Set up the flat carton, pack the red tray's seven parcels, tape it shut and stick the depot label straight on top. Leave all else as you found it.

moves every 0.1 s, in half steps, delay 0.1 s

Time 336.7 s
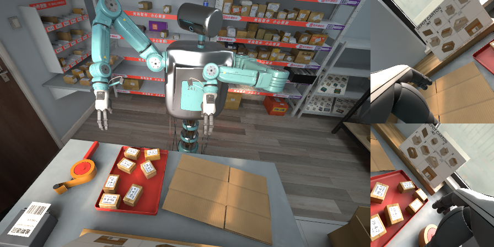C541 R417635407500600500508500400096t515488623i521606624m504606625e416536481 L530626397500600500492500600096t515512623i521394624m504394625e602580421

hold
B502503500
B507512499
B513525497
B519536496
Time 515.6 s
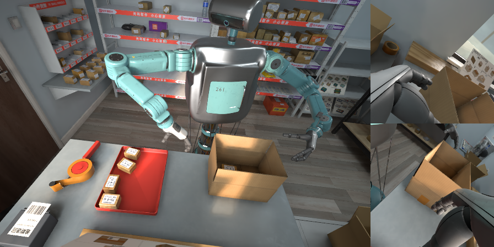C541 R493647382486598511596516478094t515492624i521601626m504602625e430581434 L632644383403526501494473596096t515512623i521394624m504394626e688613477

R405544531508504498500
R406544534508504498500
R406544534510504499500
R406544534510504499500
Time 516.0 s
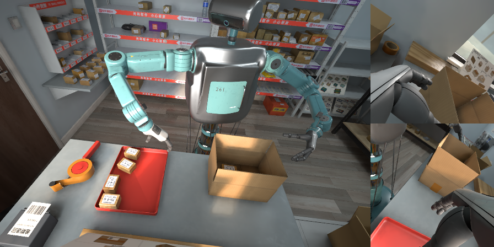C541 R473656390488598518596516476094t515492624i521601626m504602625e427583446 L632644383403526501494473596096t515512623i521394624m504394626e688613477

R405544531509506501500
R406544534509506501500
R406544534508504498500
R406544534508504498500
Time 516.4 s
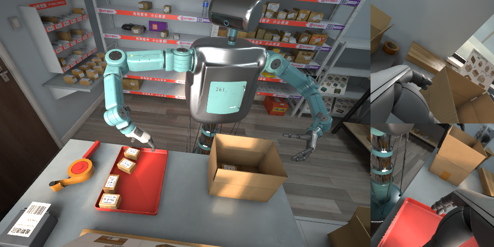C541 R452666397490596525595517473094t515492624i521601626m504602625e426584450 L632644383403526501494473596096t515512623i521394624m504394626e688613477

R412542531507504500500
R445526519504502501500
hold
hold
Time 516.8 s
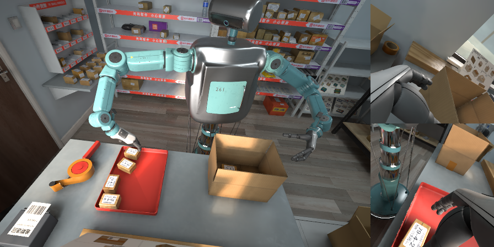C541 R438673402492595529595517472094t515492624i521601626m504602625e426584449 L632644383403526501494473596096t515512623i521394624m504394626e688613477

hold
hold
R498536499
R498570499
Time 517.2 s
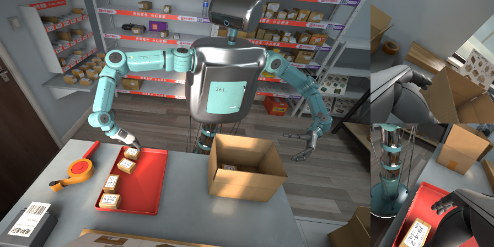C541 R438673402491595529594517472094t515492624i521601626m504602625e427585447 L632643383403526501494473596096t515512623i521394624m504394626e688613477

R499578497
R499566497
R500552500
R500540500
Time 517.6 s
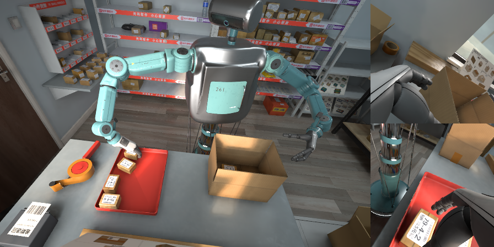C541 R437689402491595530595517472094t515492624i521601626m504602625e430589438 L632644383403526501494473596096t515512623i521394624m504394626e688613477

R500522500
hold
R500500500
Rt500502500m500497500
Rt500508500i500495500m500492500
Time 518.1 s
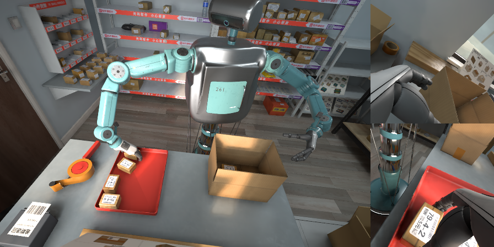C541 R437693402491595529594517472094t515492624i521601626m504602625e430591436 L632644383403526501494473596096t515512623i521394624m504394626e688613477

Rt500511500i500491500m500488500
Rt500511500i500490499m500488500
Rt500506500i500491499m501500500
Rt500503500i500502500m500499500
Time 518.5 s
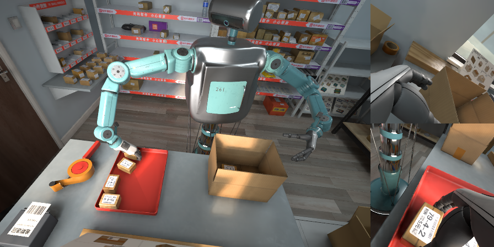C541 R437693402491595529594517472077t515501624i521593626m504593625e430591436 L632644383403526501494473596096t515512623i521394624m504394626e688613477

Rt500509501i500499501m500497500
Rt500515501i500494502m500494500
Rt500516501i500491501m500493500
Rt500516500i500491500m500492499
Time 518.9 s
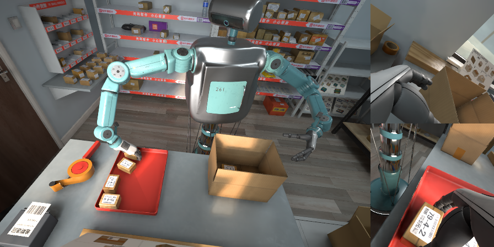C541 R437693402491595529594517472075t515503625i521593626m504594625e430591436 L632644383403526501494473596096t515512623i521394624m504394626e688613477

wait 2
Rm500492500
R500492500
R500452500
R500410500
R508396498
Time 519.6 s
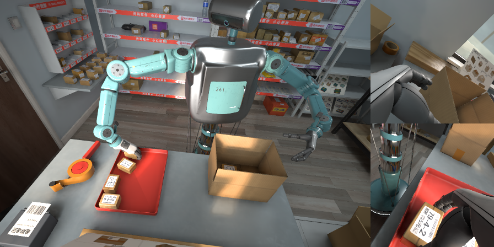C541 R437689402491595529595517472075t515504625i521593625m504594625e429589439 L632644383403526501494473596096t515512623i521394624m504394626e688613477

R522402495
R545416489503498499500
R566430484503496499500
R584442479500496500500
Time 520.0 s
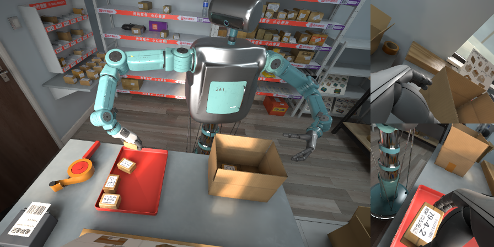C541 R442668401491595529595518473075t515504625i521593625m504594625e426583451 L632643383403526501494473596096t515512623i521394624m504394626e688613477

R595450479500496500500
R601454478501496498500
R603456475501496498500
R603456475501494498500
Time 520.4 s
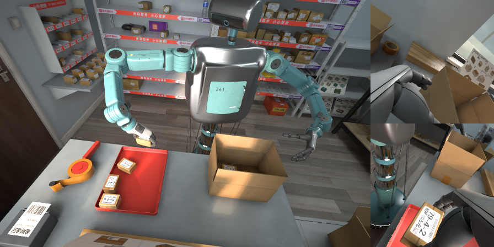C541 R462657396489595529595518476075t515504625i521593625m504594625e426583449 L632644383403526501494473596096t515512623i521394624m504394626e688613477

R602456476
R602454476501496498500
R600454475498496499500
R600454475498494499500e526490431
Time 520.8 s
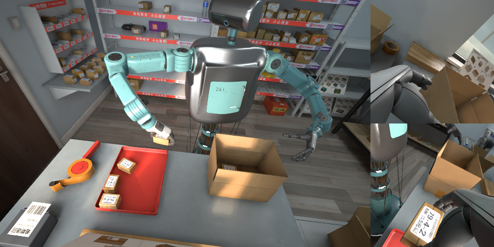C541 R484647391488595529596518479075t515504625i521593625m504594625e429583438 L632644383403526501494473596096t515512623i521394624m504394626e688613477

R602456476e536486423
R602456476501496498500e542486422
R603458479501496498500e549486422
R603464479500496500500e555486424
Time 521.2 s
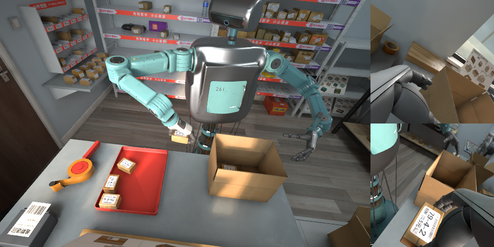C541 R508636385487595529597518483075t515504625i521593625m504594625e439580418 L632644383403526501494473596096t515512623i521394624m504394626e688613477

R604472480498496499500e560484427
R608480482499496497500e568482430
R609486483
R611494485500496500500
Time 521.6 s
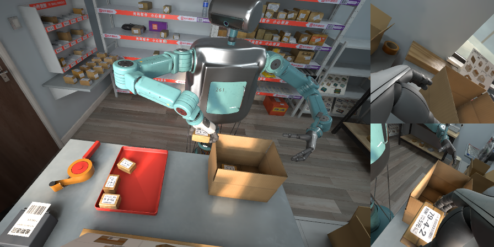C541 R531631381487595528597518486075t515504625i521593625m504594625e454576402 L632643383403526501494473596096t515512623i521394624m504394626e688613477

R609504488
R608514490498498499500
R605524490e590504459
R601534492498498499500t501514500i499491501
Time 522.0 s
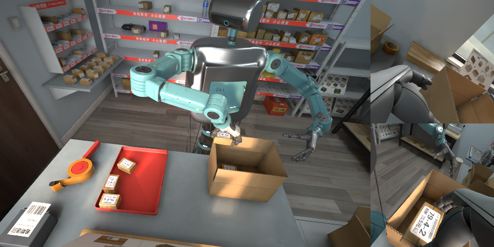C541 R555632379486595528598518488075t515504625i521593625m504594625e474577391 L632644383403526501494473596096t515512623i521394624m504394626e688613477

R597544495
R593558494
R590566495
R586572497e585540494
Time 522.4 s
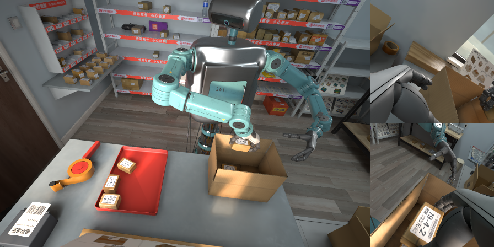C541 R575642378485595528598518489075t516503625i521593626m504593625e494583386 L632644383403526501494473596096t515512623i521394624m504394626e688613477

R579574497e584542500
R565582495e571552509
R550590497e561556514
R530600498e546562518
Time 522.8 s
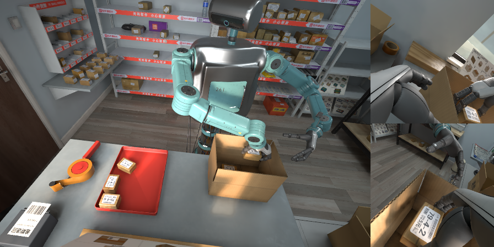C541 R592659377485595528598518489075t516503625i521593626m504593625e511594388 L632644383403526501494473596096t515512623i521394624m504394626e688613477

R516606498e536564521
R504610498e529566524
R499604497e529564529
R498584499t499515500e522558529
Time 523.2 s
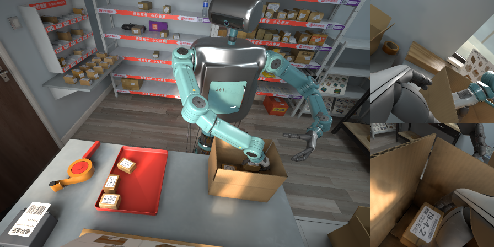C541 R595678377486595528598518489075t516503625i521593626m504593625e517604391 L632644383403526501494473596096t515512623i521394624m504394626e688613477

R498558499t499511500i500493501m501494500e517544525
R499530502t500504500i500498500m500498500
Rt501499500i500501500m500501500
R500502500t501499500
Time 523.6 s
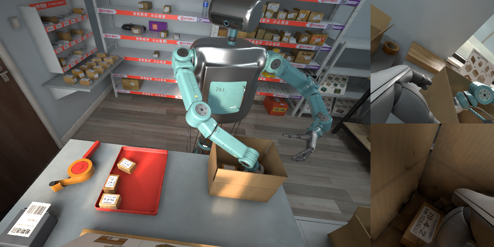C541 R595692377486595528598518489075t515503624i521593626m504594625e521614397 L632643383403526501494473596096t515512623i521394624m504394626e688613477

Rt500498500i500502500m500502500
R500500500t500498500i500502500m500502500
Rt500497500i500503500m500504500
Ri500501500m500502500
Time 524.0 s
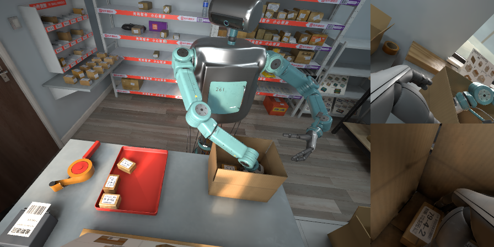C541 R595692377486595528598518489081t516500624i521596626m504596625e521614397 L632644383403526501494473596096t515512623i521394624m504394626e688613477

Rt500497500
hold
Rt499498500i500501500
hold
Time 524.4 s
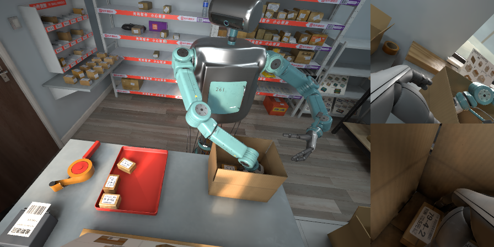C541 R595692377486595528598518489086t516497624i521596626m504598625e521614397 L632644383403526501494473596096t515512623i521394624m504394626e688613477

hold
hold
R500454500e477486487
R500408500
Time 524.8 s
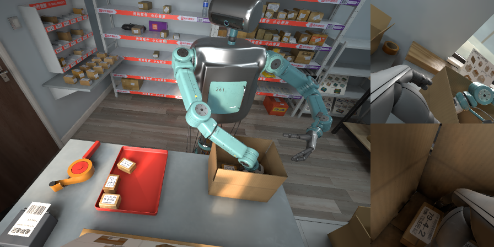C541 R595691377486595528598518489087t515496624i521598626m504598625e521614397 L632644383403526501494473596096t515512623i521394624m504394626e688613477

R498390496
R496392499
R487398501
R474404500e457444479
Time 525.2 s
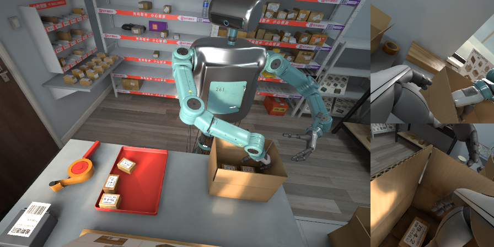C541 R594668377486595527598518489087t515496624i521598626m504598625e513604391 L632644383403526501494473596096t515512623i521394624m504394626e688613477

R458410498e446446484
R443416499e436452489
R431424500e425458494
R421432500e418464501
